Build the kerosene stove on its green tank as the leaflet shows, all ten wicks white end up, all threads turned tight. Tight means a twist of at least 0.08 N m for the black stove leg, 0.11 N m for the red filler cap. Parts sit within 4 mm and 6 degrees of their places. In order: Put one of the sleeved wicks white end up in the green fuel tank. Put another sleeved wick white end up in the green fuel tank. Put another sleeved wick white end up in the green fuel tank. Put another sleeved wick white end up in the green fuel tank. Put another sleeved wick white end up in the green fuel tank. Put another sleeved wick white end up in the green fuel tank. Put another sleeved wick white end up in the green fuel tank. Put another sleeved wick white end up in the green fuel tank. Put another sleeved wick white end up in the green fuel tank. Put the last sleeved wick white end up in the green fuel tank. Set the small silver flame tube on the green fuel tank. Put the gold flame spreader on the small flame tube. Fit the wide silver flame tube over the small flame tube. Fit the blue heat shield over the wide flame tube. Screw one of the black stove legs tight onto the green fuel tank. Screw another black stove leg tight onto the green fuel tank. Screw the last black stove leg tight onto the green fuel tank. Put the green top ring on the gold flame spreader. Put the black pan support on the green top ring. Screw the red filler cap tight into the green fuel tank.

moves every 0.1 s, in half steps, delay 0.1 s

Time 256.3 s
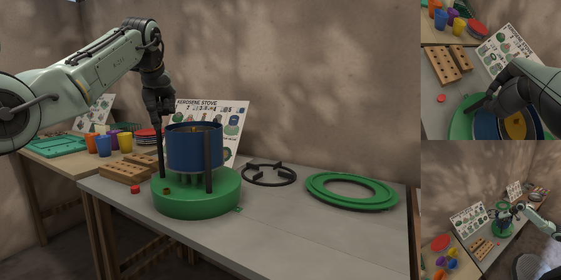C514 R461527427499600500512500599001t517541648i523570650m508553580r486550571e430502324

R502500499499534498500m500501498
R502500499500534500500
R502500499500534500500t510522493m500501499r500501499
R503500498499534498500
R503500498499534498500t513523493i501480492
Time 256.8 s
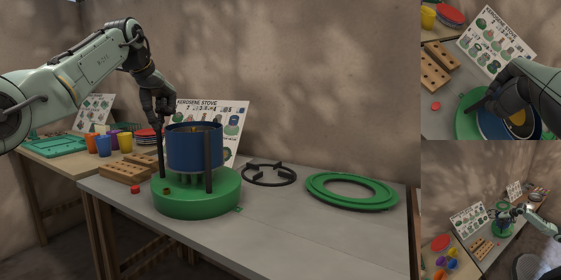C514 R461527427499600500543500590001t514541648i524569650m508554576r486551568e428503322

R503500498500526500500
R503500498500512500500
Rt516523492
hold
hold
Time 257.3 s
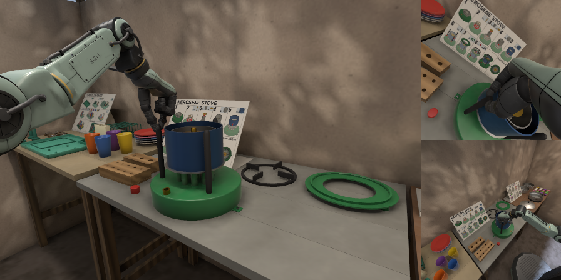C514 R461527427500600501559500581001t513541648i522569650m508554576r486551568e428503323

R503498498t509512497i501490497
Rt499500500i500499500
Rt500499500i500501500
R500498497
R499496498t500500499i500500499
R500494500t500499500
R500486500t500495500i499503499m500500501r500500501
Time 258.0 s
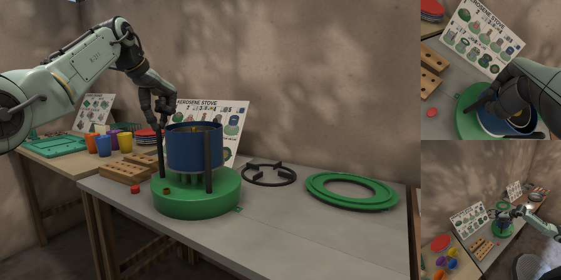C514 R462526427500600500559500581004t513540648i522572650m508554576r486551568e428503323

R500478500t504495501i499506500m500500502r500498505
R500476500t505496501m500499508r500499506
R500478500t505499501i499503501m500499505r500499506
Rt503500500m500499508r500499506
R500496500t502500500m500500506r500499505
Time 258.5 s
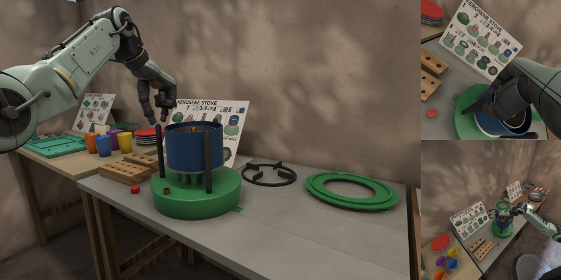C514 R462521427500600500559500581012t518534649i521578650m508553582r486550575e429502325

Rm500500506r500499504
R500498500
hold
Rm500500501
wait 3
Rt500499500i500503500m500500501
Rt500489502i500514502m499498511r500499506
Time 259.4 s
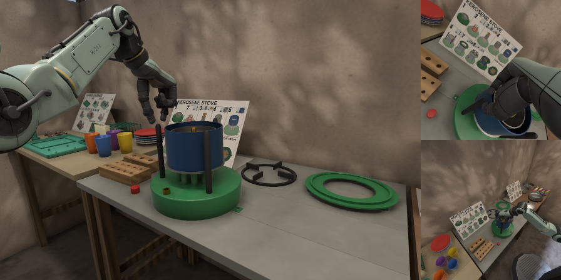C514 R462520427500600500559500581011t519535649i521578650m508552589r486548579e429502325

Rt500473503i499530502m498514538r499503531
Rt501462500i504536500m496549555r498526557
R500498500t501469498i506531497m498565545r498566556
Rt501478496i506518497m499550520r499567533
Rt500489497m500525502r500544508
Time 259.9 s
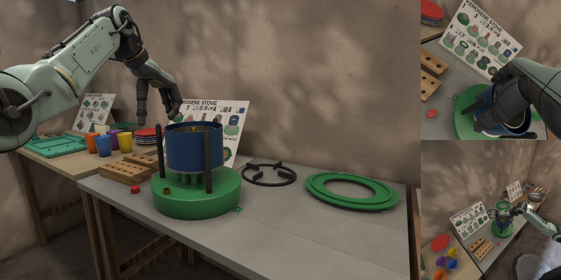C514 R462520427500600500559500581099t520495650i525621650m505605650r484592645e429502325

Rm500514499r500518498
Rr499511498
hold
R504494499t500508501i500494501m500493500r500496500
R512482496t500511501i500490501m500489500r500490500
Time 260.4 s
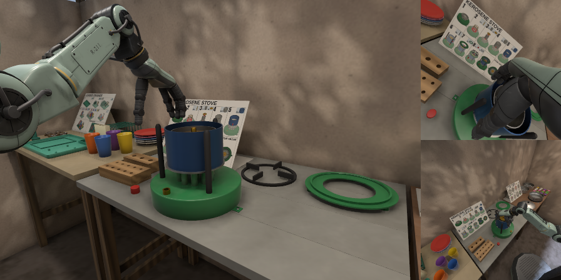C514 R462520427500600500559500581115t520488647i527625649m505625650r484626645e429502325

R531480491500504500500t500513501i500488501m500488500r500488500
R565490482500506500500t500506500i500494500m500495500r500495500
R591500474500508500500t500505500i500496500m500495500r500495500
R602506470500508500500i500501500m500499500r500496500
R602506470500508500500t500507500i500498500m500498500r500496500
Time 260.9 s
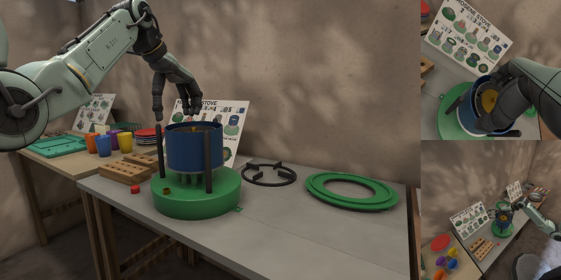C514 R478517422499600500563500578090t520502649i527611650m505611650r484612645e431502327

R602506470500510500500t500501500i500499500m500499500r500499500
R600506472502510499500t500501500i501500500r500499500
R599506470500508497500t500498500i500498500m500498500
R600504469500508497500
R600506469502510499500
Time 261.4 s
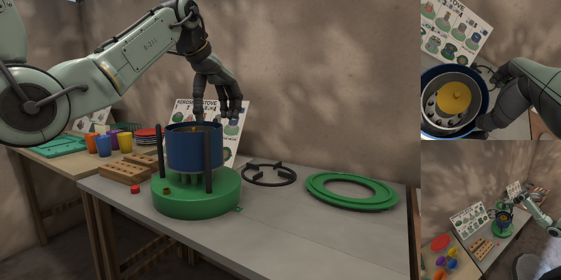C514 R506519414499600501568500573086t520505649i527610650m505610650r484609645e438501329

R600506469502510499500i500499500
R599506465499508498500
R598504463500508497500
R597504461500510497500
R596506457502510499500
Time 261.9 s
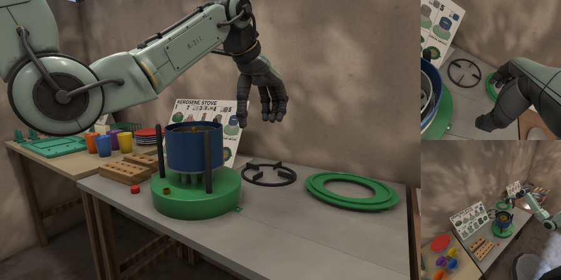C514 R531521405499600502574500568086t520504649i527609650m505609650r484609645e450498333

R595506455502510499500
R594506454500510497500
R594506454500508497500
R591506451500508500500
R590504446500510500500
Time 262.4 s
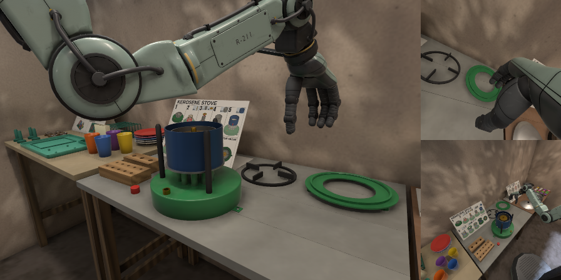C514 R560523391499600503580499560086t520504649i527609650m505609650r484609645e464494333

R589504445500510497500
R589506445500508497500
R586506444500508497500
R588506443500510497500
R588506443502510499500
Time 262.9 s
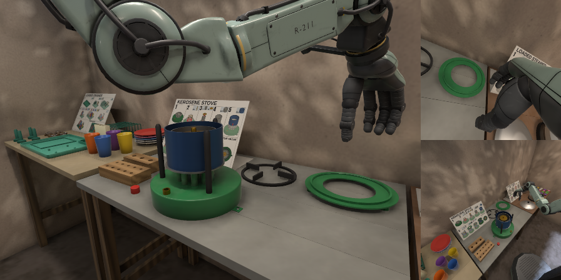C514 R585524376499600504584499554086t520504649i527609650m505609650r484609645e480486331

R588504443502508499500
R586504444500508497500
R583504447500508497500
R572504456500508497500
R552502469
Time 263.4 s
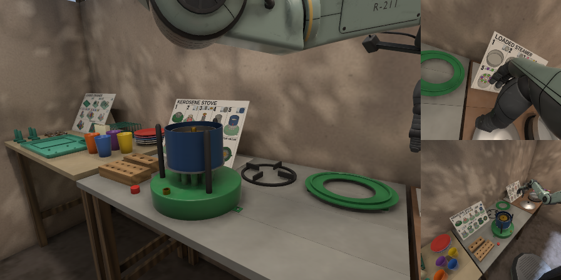C514 R608526360499600505588499547086t520504649i527609650m505609650r484609645e498473326

R531502481499504498500
R512500493
hold
hold
hold
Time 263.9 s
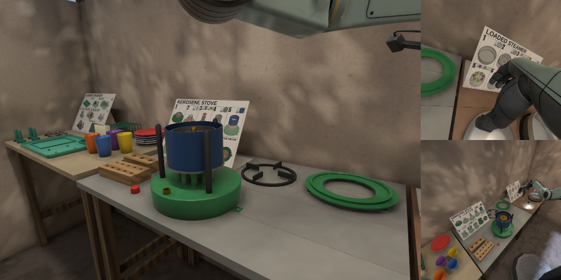C514 R614526356499600504589498545086t520504649i527609650m505609650r484609645e505465325

hold
B500500506
B500500518
R500500503 B500500533
R499500506 B500500544
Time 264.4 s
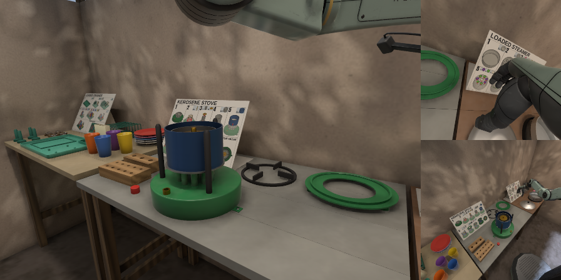C514 R612526363499600505588498548086t520504649i527609650m505609650r484609645e504466327

R497500507 B500500551
B500500553
B501500549
B501500541
B500500529
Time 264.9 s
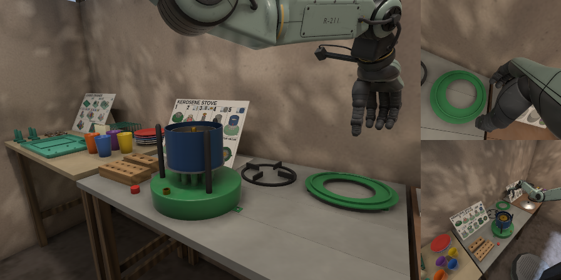C514 R598526398499600504578498562086t520504649i527609650m505609650r484609645e497466344

R501500497 B500500515
R502498495 B507500503
B519500499
B531500503
B536500508
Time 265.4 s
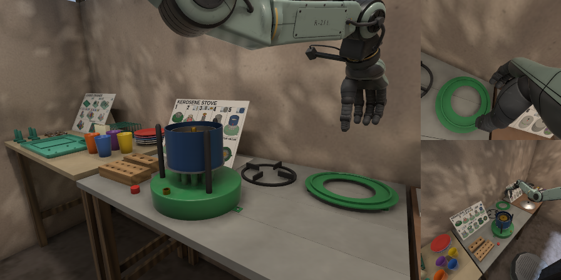C514 R597525408499600505576498565086t520504649i527609650m505609650r484609645e498466350

B533501509
B522501509
hold
hold
hold
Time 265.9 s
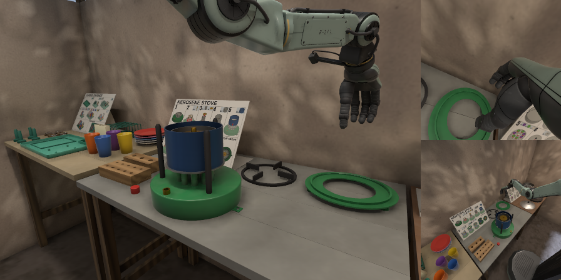C514 R603527423498600504574499567086t520504649i527609650m505609650r484609645e506465363

hold
R504506505500500500500
hold
hold
hold
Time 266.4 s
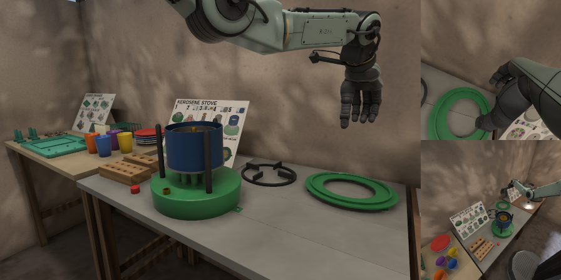C514 R604527422499600504574498567086t520504649i527609650m505609650r484609645e505466362

hold
R501502502
B500500500
R500508500e500508500
R499518498e500520500
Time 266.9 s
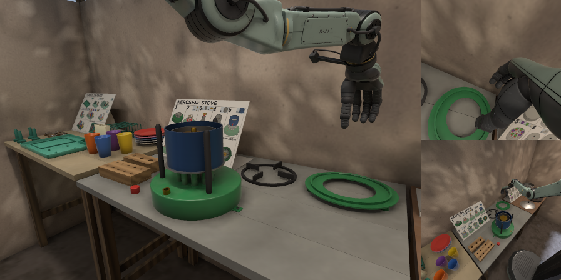C514 R604527421499600504575498567086t520504649i527609650m505609650r484609645e505466362

R499530498e500534500
R500540500e500540500
R501550502e500540500
R501552502e500538500
R500544500e500540500
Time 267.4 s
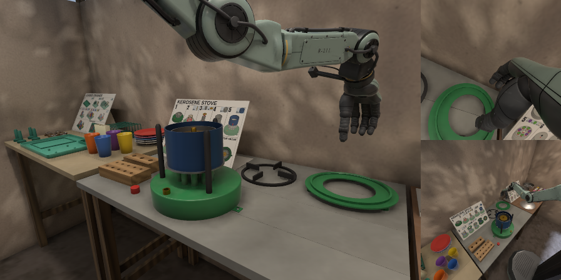C514 R603538421499600504575498567086t520504649i527609650m505609650r484609645e506474362

R500538500e500542500
R500538500e500544500
R500544500e500544500
R500542500e500544500
R500542500e500542500
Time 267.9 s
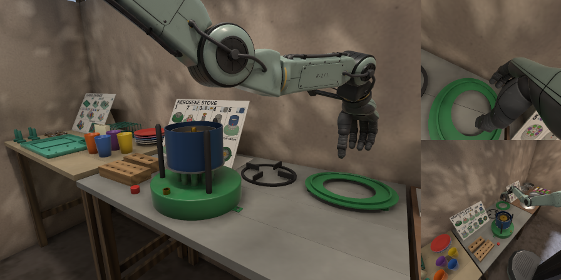C514 R603549421499600504574498567086t520504649i527609650m505609650r484609645e506486362

R500542500e500542500
R498542501e500544500
R500542500e500544500
R500542500e500544500
R500544500e500544500
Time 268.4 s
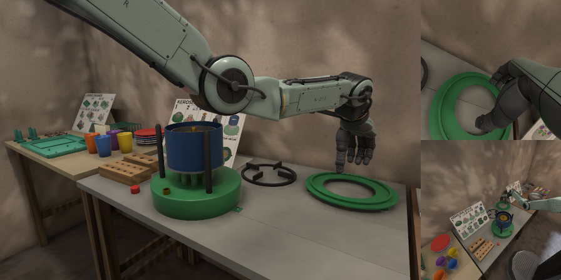C514 R603561421499600504575498567086t520504649i527609650m505609650r484609645e506498362

R500542500e500544500
R500538500e500544500
R500530500e497544499
R497520499e497532499
R497508499e500512500
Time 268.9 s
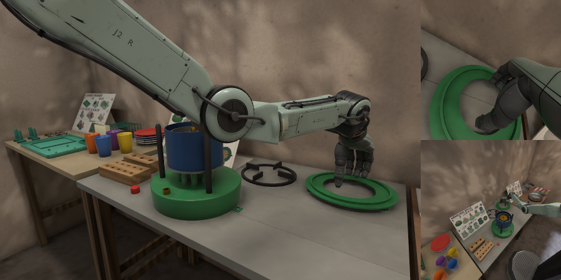C514 R603571421499600504575498567086t520504649i527609650m505609650r484609645e506510362

R500502500
hold
hold
hold
R500500504
R497498508500498500500
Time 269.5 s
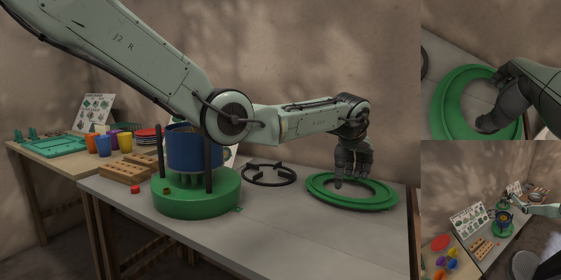C514 R603572421499600504575498567086t520504649i527609650m505609650r484609645e505512362

R499498507
hold
hold
hold
R497514499
R497530499499502498500
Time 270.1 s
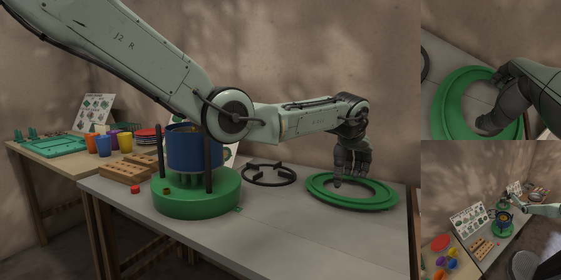C514 R603572422499600504574498567086t520504649i527609650m505609650r484609645e506511362

R498534501
R500528500
R500516500
R500506500
hold
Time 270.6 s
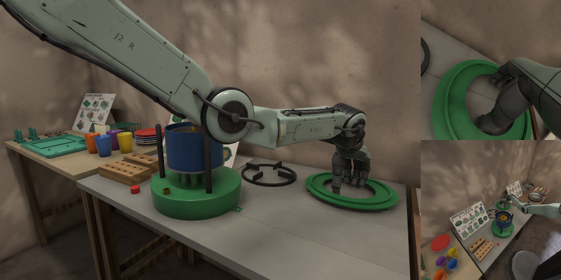C514 R603579422499600504574498567086t520504649i527609650m505609650r484609645e506511363

hold
Rt500498500i500501500m500501500r500501500
R500502500501498502500t500495500i500505500m500505500r500505500
Rt500491500i500508500m500508500r500508500
Rt500490500i500508500m500510500r500510500
Rt500488499i500509500m500511500r500511500
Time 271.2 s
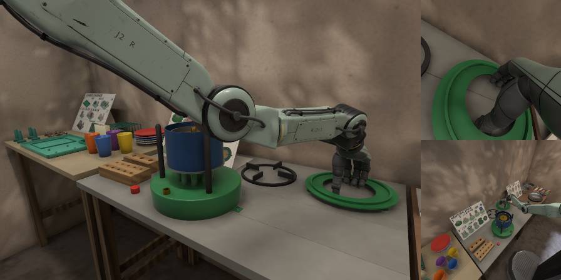C514 R603579422499600504574498567094t520500649i527614650m505614650r484614645e506510363

Rt500486497i500508499m500509500r500510500
Rt500483496m500508500r500511499
Rt501480494i501507498m500508500r499511498
Rt502478492i501508497m500508499r499512497
R500500500500500500500t503476491i501509497m500509498r498513497
